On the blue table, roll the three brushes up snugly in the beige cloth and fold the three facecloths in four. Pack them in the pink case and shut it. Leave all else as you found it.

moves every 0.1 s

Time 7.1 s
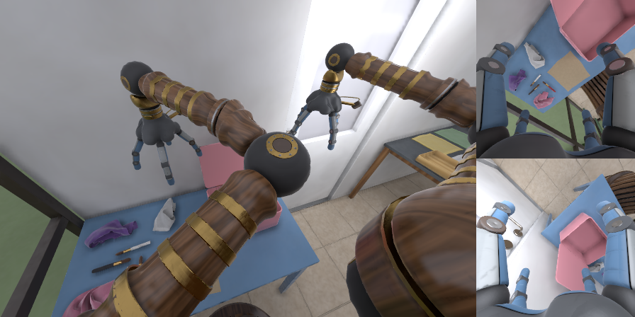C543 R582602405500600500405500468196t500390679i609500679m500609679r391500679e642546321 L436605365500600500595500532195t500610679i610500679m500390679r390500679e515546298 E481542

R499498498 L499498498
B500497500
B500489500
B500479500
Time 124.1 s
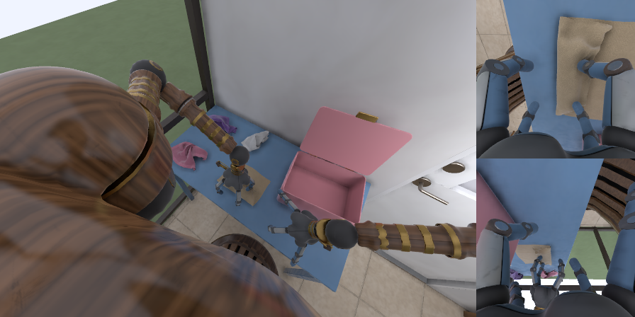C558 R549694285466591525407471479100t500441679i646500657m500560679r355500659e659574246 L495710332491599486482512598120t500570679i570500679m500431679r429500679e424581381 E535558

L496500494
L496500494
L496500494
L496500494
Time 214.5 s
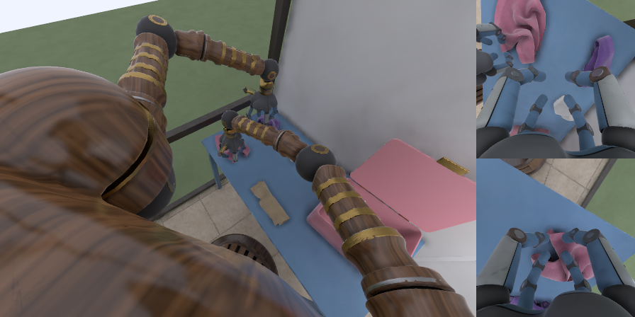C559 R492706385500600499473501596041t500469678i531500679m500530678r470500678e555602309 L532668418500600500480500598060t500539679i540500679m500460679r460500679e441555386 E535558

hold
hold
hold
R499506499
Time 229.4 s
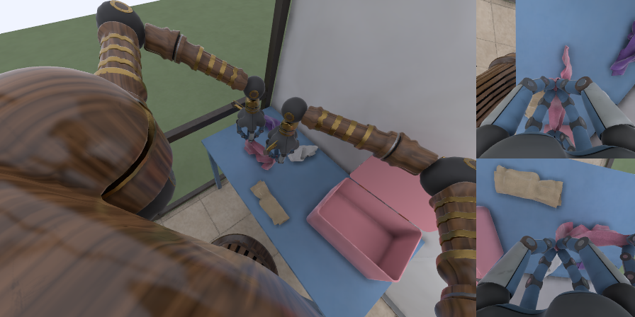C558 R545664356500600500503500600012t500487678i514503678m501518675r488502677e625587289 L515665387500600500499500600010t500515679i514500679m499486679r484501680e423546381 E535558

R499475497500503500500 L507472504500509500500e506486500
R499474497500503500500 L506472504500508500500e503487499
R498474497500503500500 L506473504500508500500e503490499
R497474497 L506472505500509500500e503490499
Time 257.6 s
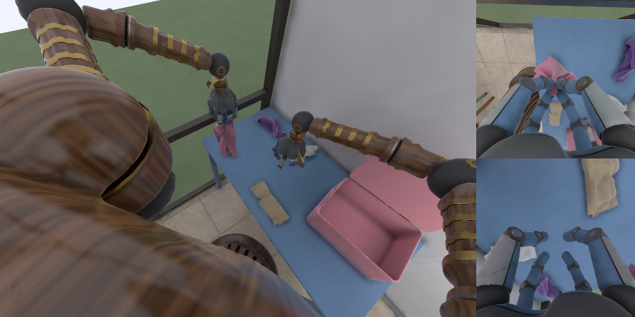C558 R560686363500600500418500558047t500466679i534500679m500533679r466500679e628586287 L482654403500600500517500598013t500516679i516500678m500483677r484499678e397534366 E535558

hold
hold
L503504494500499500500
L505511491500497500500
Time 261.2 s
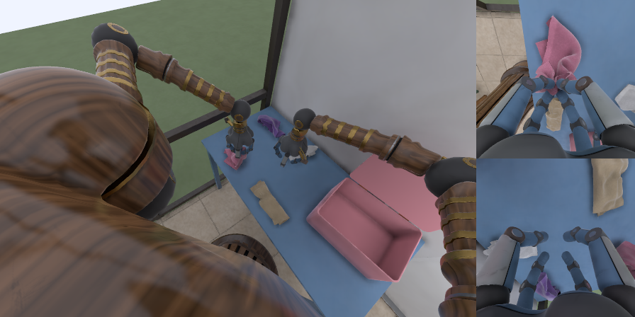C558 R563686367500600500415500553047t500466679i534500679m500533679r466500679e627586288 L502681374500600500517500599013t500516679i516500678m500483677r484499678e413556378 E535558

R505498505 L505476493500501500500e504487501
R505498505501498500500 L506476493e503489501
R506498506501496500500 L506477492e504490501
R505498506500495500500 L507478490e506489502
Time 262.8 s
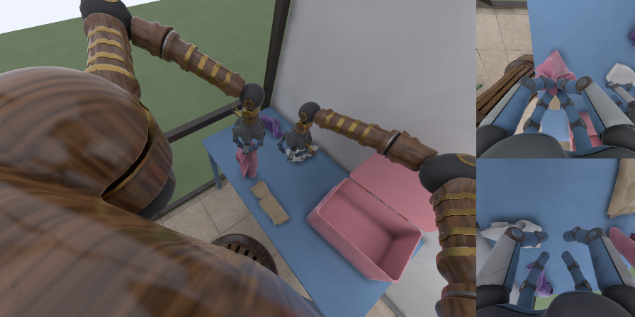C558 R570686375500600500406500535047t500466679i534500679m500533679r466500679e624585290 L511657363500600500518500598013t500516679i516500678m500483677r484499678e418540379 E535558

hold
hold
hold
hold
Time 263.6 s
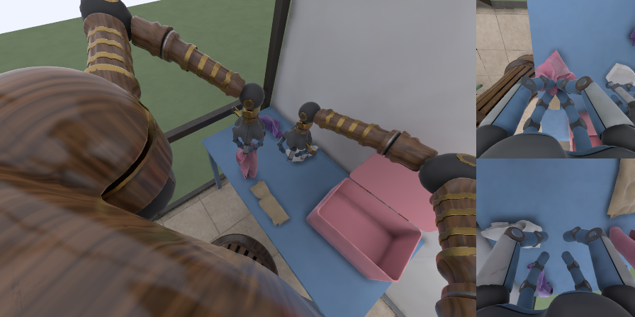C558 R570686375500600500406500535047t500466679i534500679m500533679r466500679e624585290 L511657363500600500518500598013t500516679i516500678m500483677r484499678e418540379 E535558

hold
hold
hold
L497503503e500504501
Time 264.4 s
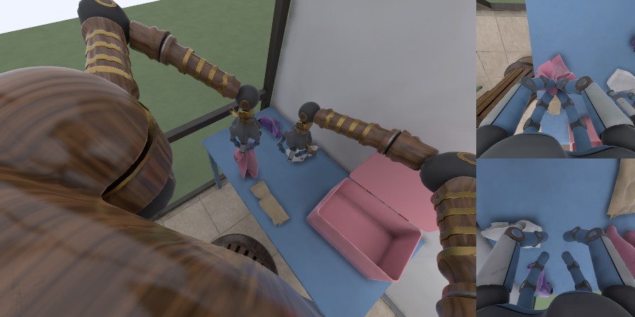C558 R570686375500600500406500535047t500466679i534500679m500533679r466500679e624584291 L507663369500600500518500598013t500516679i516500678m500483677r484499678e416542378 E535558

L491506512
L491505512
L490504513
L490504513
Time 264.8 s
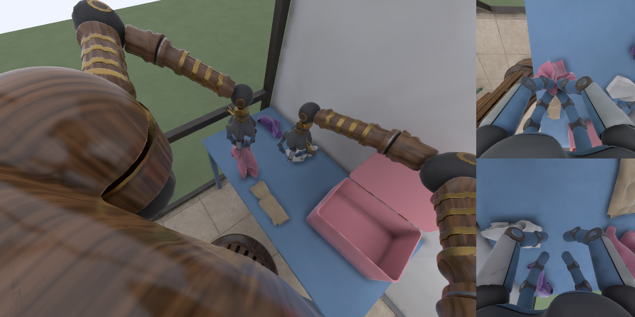C558 R570686375500600500406500535047t500466679i534500679m500533679r466500679e624584291 L503666374500600500518500598013t500516679i516500678m500483677r484499678e412544377 E535558

L490504512
L490505512
L491506511
L492507511e499507500
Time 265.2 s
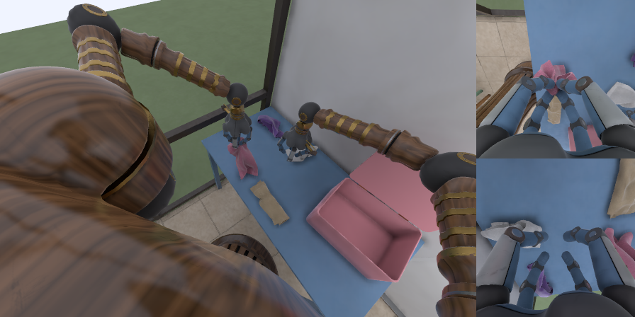C558 R570686375500600500406500535047t500466679i534500679m500533679r466500679e624584291 L499669380500600500518500598013t500516679i516500678m500483677r484499678e408546375 E535558

L492508511e498507500
L491508511e499510500
L491508511e498509500
L492508511
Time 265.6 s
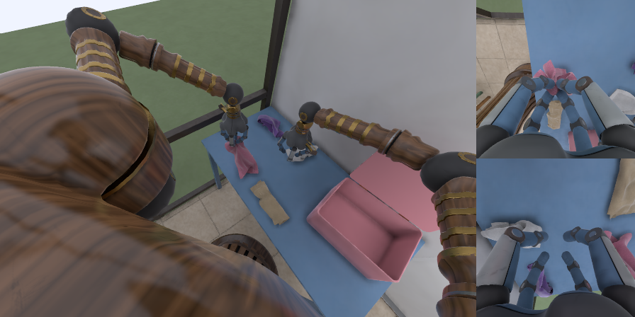C558 R570686375500600500406500535047t500466679i534500679m500533679r466500679e624584290 L495673387500600500518500598013t500516679i516500678m500483677r484499678e406547374 E535558

L492508511
L492508510
L492509511
L492510510
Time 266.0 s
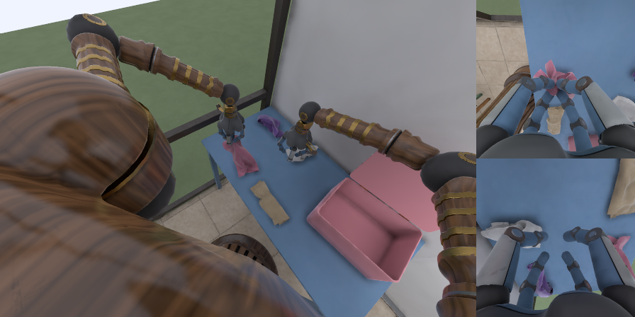C558 R570686375500600500406500535047t500466679i534500679m500533679r466500679e624584290 L492677391500600500518500598013t500516679i516500678m500483677r484499678e405550374 E535558

L492511509
L493511508
L493511509
L493512509
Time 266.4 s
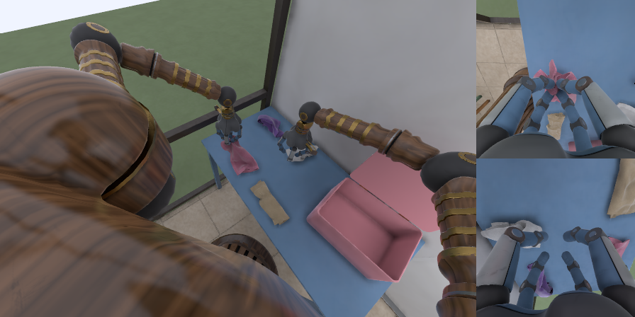C558 R570686375500600500406500535047t500466679i534500679m500533679r466500679e624584290 L488683396500600500518500598013t500516679i516500678m500483677r484499678e404554374 E535558

L493512509e503512502
L494511508e503511502
L493511508e503511503
L493512507
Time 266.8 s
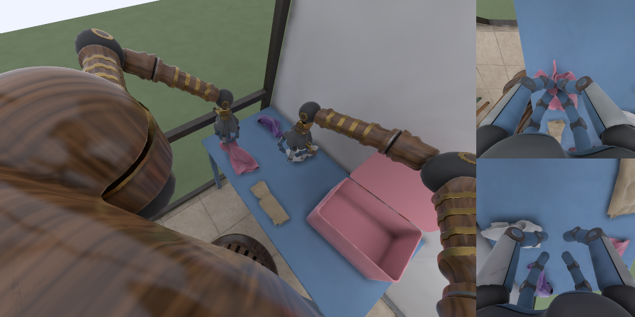C558 R570686375500600500406500535047t500466679i534500679m500533679r466500679e624584290 L485690401500600500518500598013t500516679i516500678m500483677r484499678e404558374 E535558

L495513507
L495514506
L495513506
L495513506
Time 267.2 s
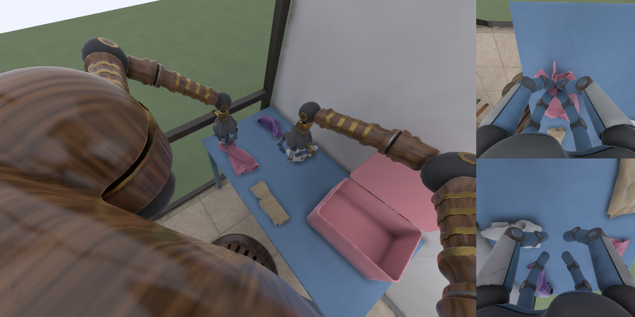C558 R570686375500600500406500535047t500466679i534500679m500533679r466500679e624584290 L483697404500600500518500598013t500516679i516500678m500483677r484499678e404563374 E535558

L495514506
L495514506
L496514505
L496514505
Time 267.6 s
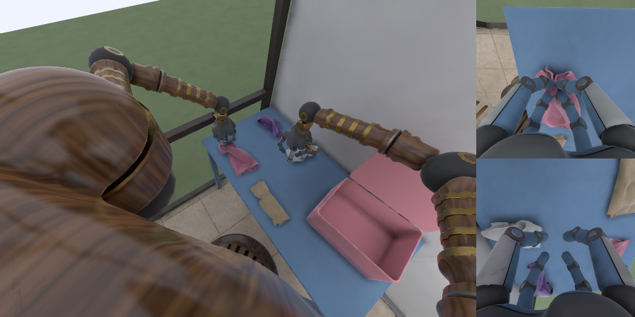C558 R570686375500600500406500535047t500466679i534500679m500533679r466500679e624584290 L480705407500600500518500598013t500516679i516500678m500483677r484499678e404568374 E535558

L496515504e507515502
L497515503e509514503
L497513503
L499507501
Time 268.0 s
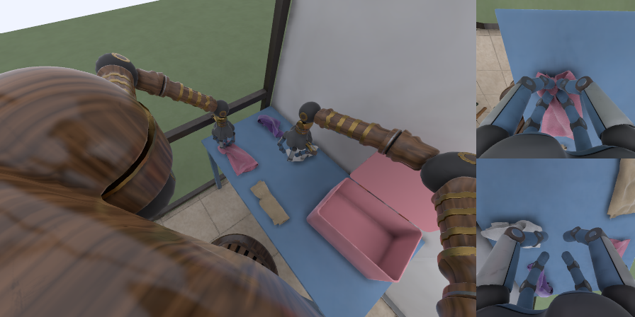C559 R570686375500600500406500535047t500466679i534500679m500533679r466500679e624584290 L479712409500600500518500598013t500516679i516500678m500483677r484499678e406573374 E535558

hold
L500498498
hold
L500499499
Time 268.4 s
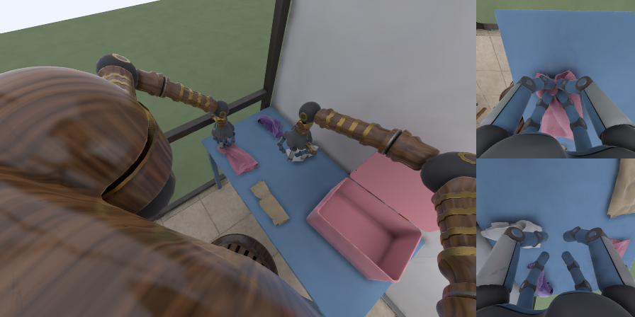C558 R570686375500600500406500535047t500466679i534500679m500533679r466500679e624584290 L479712409500600500518500598013t500516679i516500678m500483677r484499678e406574374 E535558

L500501499e502513499
L500503498e500517497
L500502498
hold
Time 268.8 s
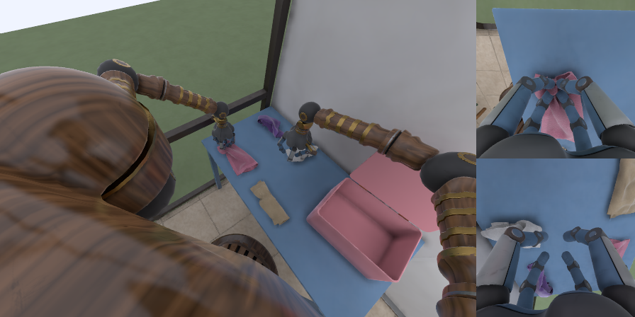C558 R570686375500600500406500535047t500466679i534500679m500533679r466500679e624584290 L479713409500600500518500598013t500516679i516500678m500483677r484499678e405577373 E535558

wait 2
L500499500t500497497i494500496m500504497r505501496
Lt500516501i514500501m500485502r486501501
L499499501t500539502i532500501m500470502r468501501
L499499501t500540501i537500501m500465503r463500502
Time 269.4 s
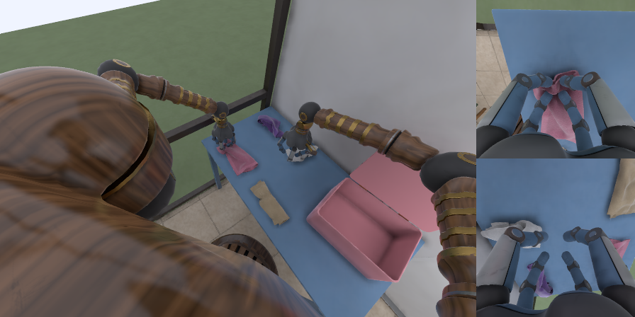C558 R570686375500600500406500535047t500466679i534500679m500533679r466500679e624584290 L479714410500600500518500598043t500534680i528500679m500472677r472500678e405577373 E535558

L499499500t500524499i531500501m500463501r468500501
L499499500t500510498i518500500m500471499r481500500
L499498500r488500499
L499498500m500495500r492500500
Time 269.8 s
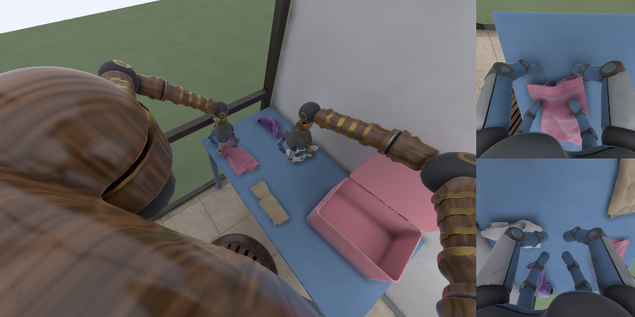C558 R570686375500600500406500535047t500466679i534500679m500533679r466500679e624584290 L478714410500600500518500598104t500559679i558500679m500435678r442500679e405577373 E535558

L499498501m500505501r495500500
Lm500508501r500500501
L500498500r503500500
L499499500
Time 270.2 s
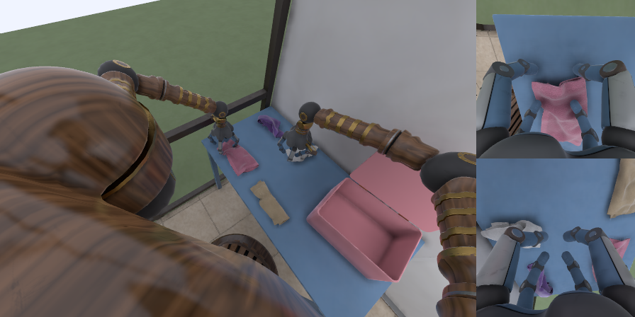C558 R570686375500600500406500535047t500466679i534500679m500533679r466500679e624584290 L478714411500600500518500598102t500560679i560500679m500439679r438500679e405577373 E535558

L499499500
L499498500
L499498500
L499498500
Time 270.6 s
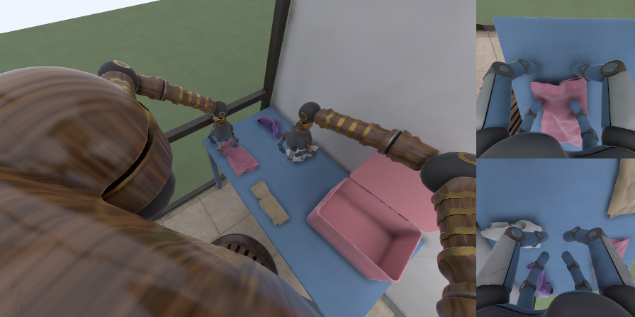C558 R570686375500600500406500535047t500466679i534500679m500533679r466500679e624584290 L477714412500600500518500598101t500560679i560500679m500440679r440500679e405578372 E535558

hold
Lr501500500
L500498499
hold
L500497499
L500489498
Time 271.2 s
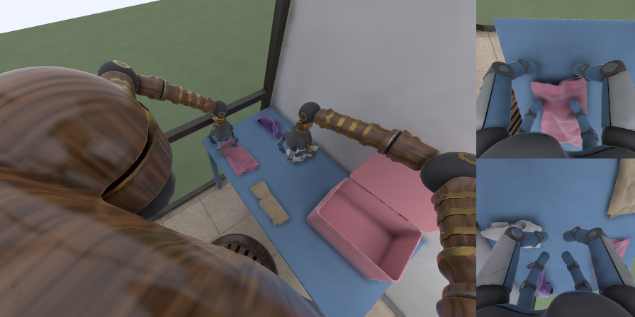C558 R570686375500600500406500535047t500466679i534500679m500533679r466500679e624584290 L477714412500600500518500598101t500560679i560500679m500440679r440500679e405578372 E535558

L501480498
L501475498
L501475497
L501475498
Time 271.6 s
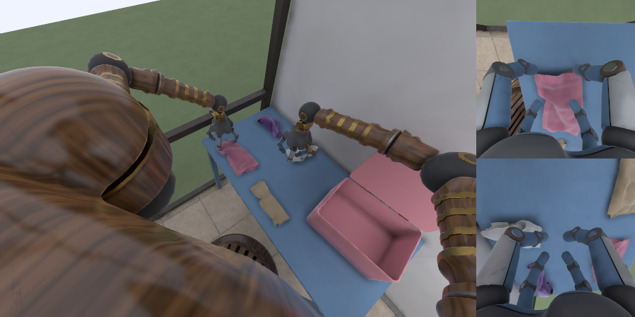C558 R570686375500600500406500535047t500466679i534500679m500533679r466500679e624584290 L477704412500600501518499598101t500560679i560500679m500440679r440500679e402572372 E535558

L501478498e501489502
L500486498
hold
hold
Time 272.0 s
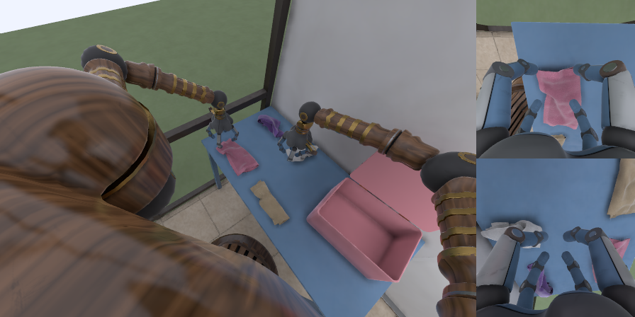C558 R570686375500600500406500535047t500466679i534500679m500533679r466500679e624584290 L477699411500600500518500598101t500560679i560500679m500440679r440500679e401567372 E535558

hold
R488500495501498500500t500505500i495500500m500496500r505500500 L501499499t500495500i494500500m500506500r505500500
R477501491 L502500498t500489500i488500500m500511500r511500500
R472502489500498500500t500501500i499500500m500499500r501500500 L501500498t500488500i487500500m500512500r512500500
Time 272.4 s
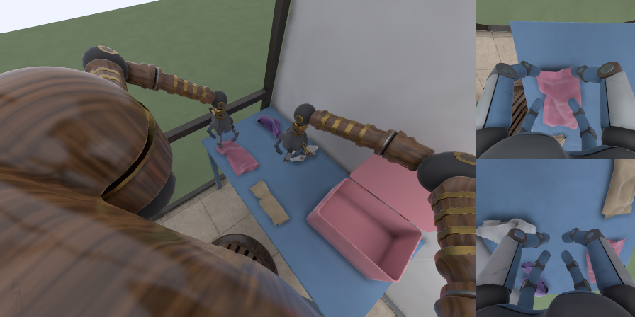C558 R563686373500600500406500533040t500471679i530500679m500530679r470500679e623585291 L478700411500600500518500598085t500552679i552500679m500447679r447500679e402567372 E535558

R473501490500497500500t500503499i494500498m500493498r506500498 L501500498t500488500i487500500m500512500r512500500
R472502490500497500500t500501500i498500500m500499500r501500500e486504509 L501501498t500489500i487500500m500512500r512500500
R473502489500498500500t500503499i496500498m500496498r505500498e486503509 L501501498t500489500i487500500m500512500r512500500
R473502489500498500500t500500501i501500501m500502501r499500501e486505508 L501501498t500495500i494500500m500507500r506500500
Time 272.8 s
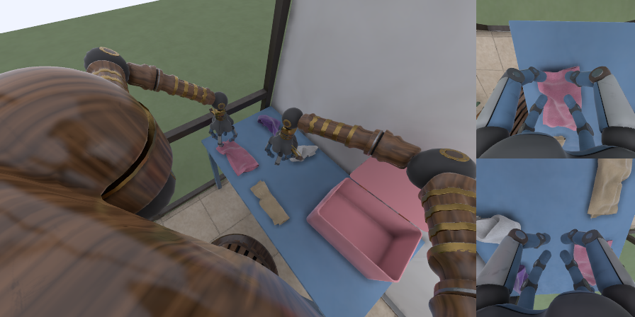C558 R551688369500600500404500529035t500472678i527500677m500527678r473500678e619586294 L478701411500600500518500598057t500538679i537500679m500461679r462500679e402568372 E535558

R473502490500497500500e485507508 L502500498t500495500i495500499m500506500r505500500
R473502490500497500500m500502501e485507508 L501500498t500498499i495500498m500504498r504500498
R473501490e485506508 L501500498t500493498i488500496m500510496r511500496
R473501490500498501500e484507508 L501501498t500499500i499500500m500502500r501500500
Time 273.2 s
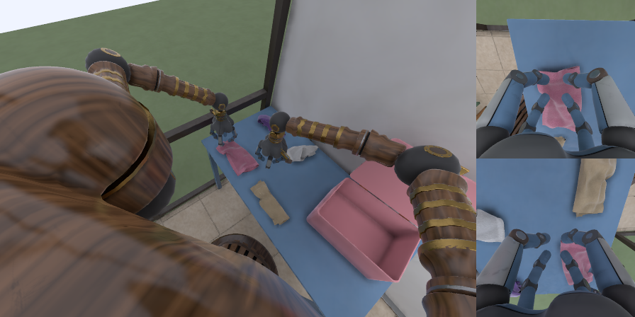C558 R539690365500600500403500526038t500472679i529500679m500529679r472500679e614587297 L479702411500600500518500598044t500532677i528500677m500469677r469500676e403569372 E535558

R473501490500497501500e485505507 L501501498t500496499i495500498m500506498r505500498
R473503491500498500500 L501501498t500502501i505500502m500497502r497500502
R474505492500498500500 L501500499
R474507494500498500500 L501501499i505500502
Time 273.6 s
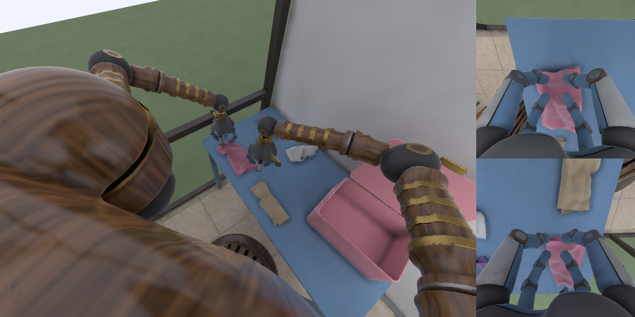C558 R529692363500600500403500523038t500472679i529500679m500529679r472500679e607589300 L479704411500600500518500598046t500533678i531500678m500468678r468500678e403570373 E535558

R474508495500498500500 L501501498
R474509496 L501502498
R474510496501499501500 L501502498
R474510496501498500500 L502502498
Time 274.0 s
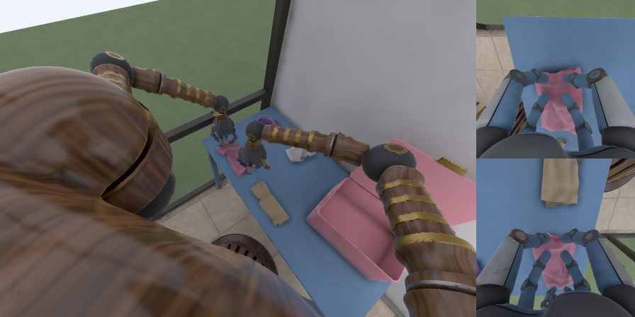C559 R517697361500600500402500521038t500472679i529500679m500529679r472500679e598593303 L479705411500600500518500598047t500534678i533500679m500467679r467500678e404571373 E535558

R474510495e475508507 L502501498
R474509495500499500500e474507507 L501501499
R476508496500498501500e477508505 L501501499
R485504497 L501500498
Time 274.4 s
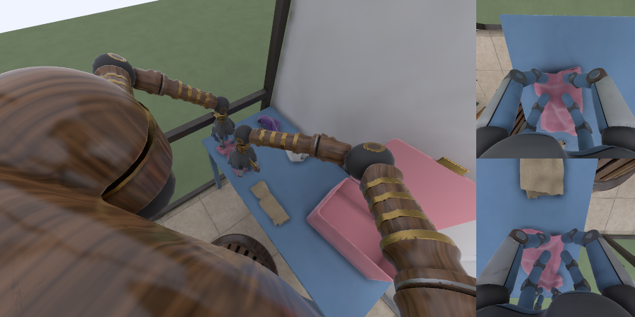C559 R505702360500600499402500517038t500472679i529500679m500529679r472500679e589596306 L480707411500600500518500598047t500534678i533500679m500467679r467500678e405573373 E535558

R496500498501500500500
hold
hold
R498505503 L500501498
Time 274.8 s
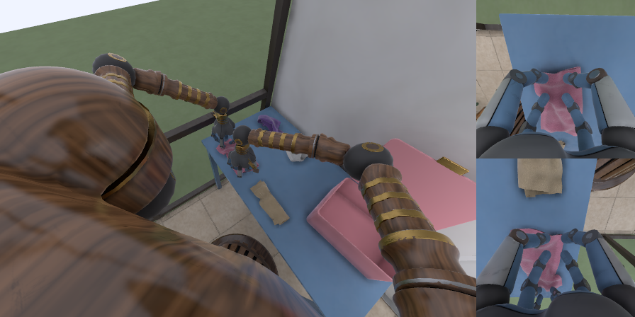C558 R505702360500600500402500518038t500472679i529500679m500529679r472500679e588596306 L480707411500600500518500598047t500534678i533500679m500467679r467500678e405573373 E535558

R495511508 L499505498
R493513510 L499507498
R494512510 L499506498
R494512509 L500506497
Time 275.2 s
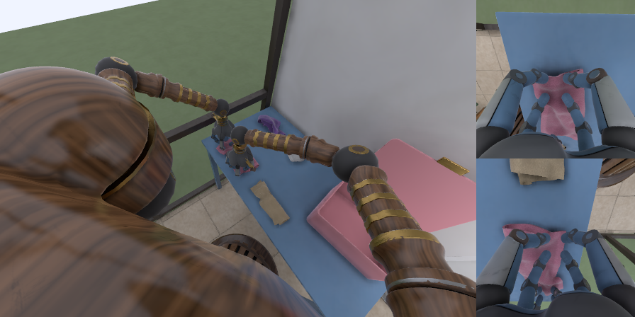C559 R502708364500600500402500518038t500472679i529500679m500529679r472500679e581600307 L480710410500600500518500598047t500534678i533500679m500467679r467500678e405575373 E535558

R495512508 L501506497
R497509504 L501505497
R500505501 L500503498
R500504499 L500502499
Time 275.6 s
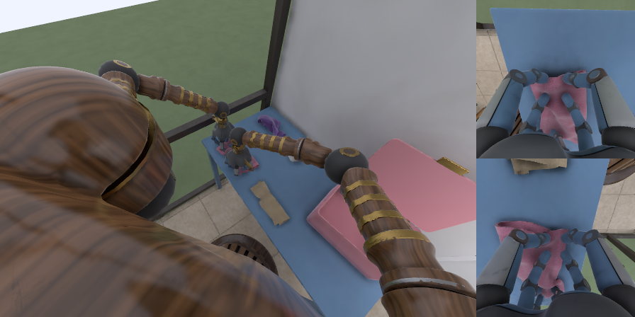C559 R501713367500600500402500518038t500472679i529500679m500529679r472500679e577602307 L480714410500600500518500598047t500534678i533500679m500467679r467500678e406578373 E535558

R500504498 L500502499
R500504498 L500503499
R501503499 L500503499
R500502499 Lr499500501
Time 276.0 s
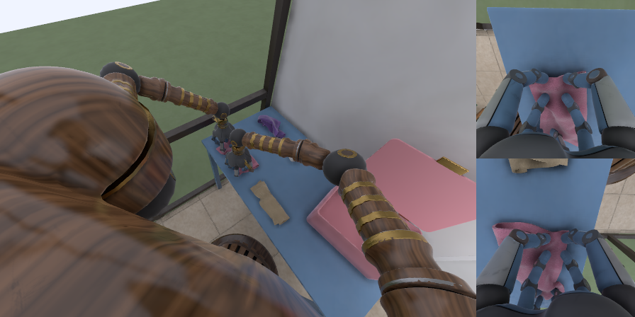C558 R501715368500600500402500518037t500472679i529500679m500529679r472500679e576604307 L480715410500600500518500598047t500534678i533500679m500467678r467500678e406579373 E535558

Rt500499500e495501500 Lt500500501m501499501
Lr498500501
Lm501498501
R501500498t500498500
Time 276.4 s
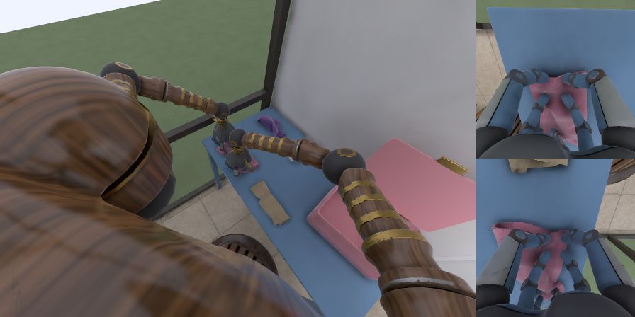C558 R501715368501600500402501518037t500472678i529500679m500529679r472500679e575603307 L480715410500600500518500598047t500533679i533500679m500467679r467500678e406579373 E535558

R501500496r499499500
R502500494t500498501 Lt500501500
R503500492 Lr497501501
R503500492
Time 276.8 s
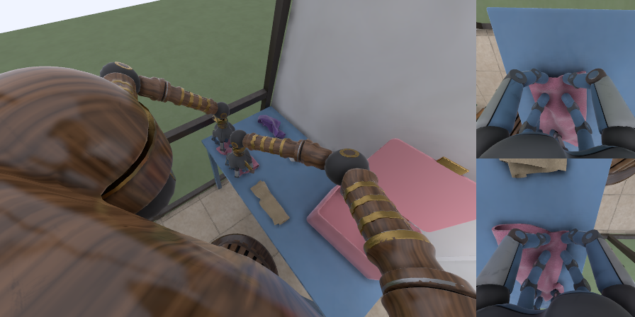C558 R501715366500600500402500518037t500472678i529500679m500529679r471500679e577603307 L480715410500600500518500598047t500533679i533500679m500467679r467500678e406579373 E535558

R503500492
R503500492t500497502 Lt500502501r497501502
R503500492
R503500492 Lm501498501
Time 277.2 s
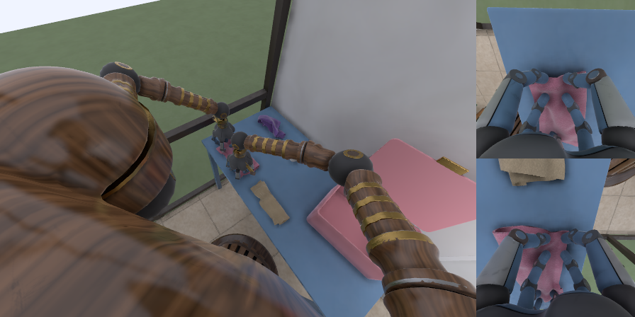C558 R502715364500600501402500518037t500472678i529500679m500529679r471500679e580603306 L480715410500600500518500598047t500534679i533500679m500467679r467500679e406579373 E535558

R503500492
R503500492 L500501498
R502500492t500497502
R503501492
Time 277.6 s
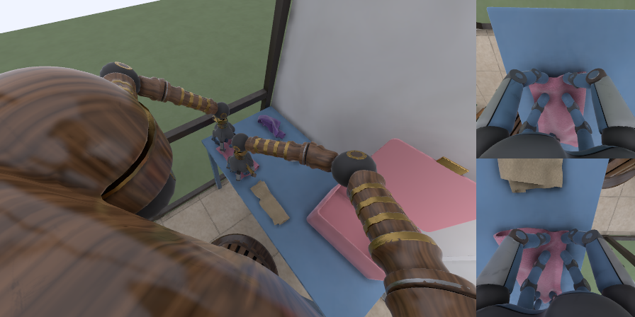C558 R503715361500600501402500518037t500472679i529500679m500529679r471500679e582604305 L480715410500600500518500598048t500534679i533500679m500467679r467500679e406579373 E535558

Lt500501500m502497501r497501501
Rt500496501
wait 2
R501497496t500495502r501499499 Lr497502501
R502493495e501497501
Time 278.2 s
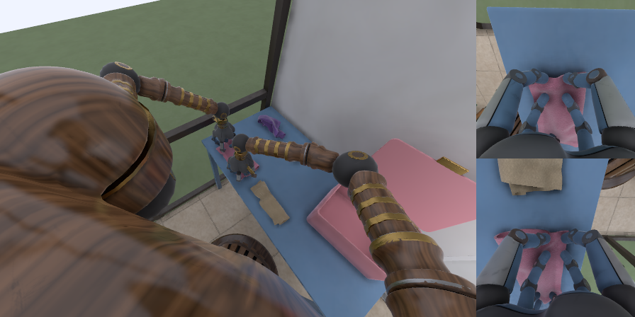C558 R503715360500600500402500518039t500471679i529500679m500529679r471500679e583604305 L480715410500600500518500598048t500534679i533500679m500466679r466500679e406579373 E535558

R504490496 Lm501498501
R505488497
R510483498t500502499r500500501
R516479499t500503499
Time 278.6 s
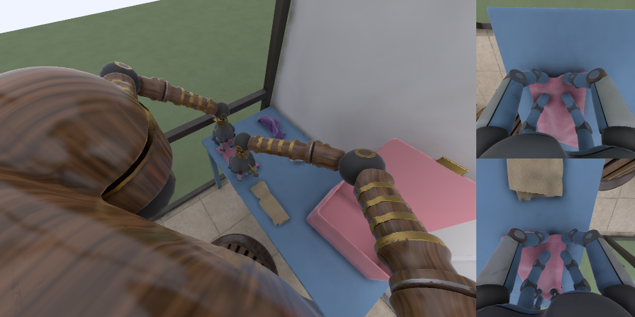C558 R506710359500600500402500518041t500468680i529500679m500529679r472499678e587601305 L480715410500600500518500598048t500534679i533500679m500466679r466500679e406579373 E535558

R518478499t500503499
R518479499e515489499 Lr497501501
R518478499e515488499
R518478499e515489498
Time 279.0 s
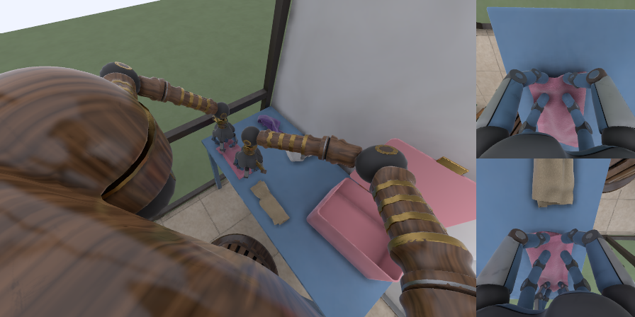C558 R513702359500600501402500518039t500471679i529500679m500529679r471499679e596595304 L480715410500600500518500598048t500534679i533500679m500466679r466500679e406579373 E535558

R518478499
R517479499
R511487498 Lm501499501
hold
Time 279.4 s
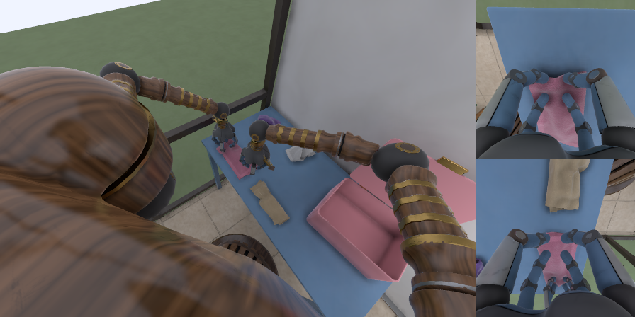C558 R520693359500600500402500518038t500471679i529500679m500529679r471499679e603591302 L480715410500600500518500598048t500534679i533500679m500466679r466500679e406579373 E535558

Lm500499501
hold
Lt500500501
hold
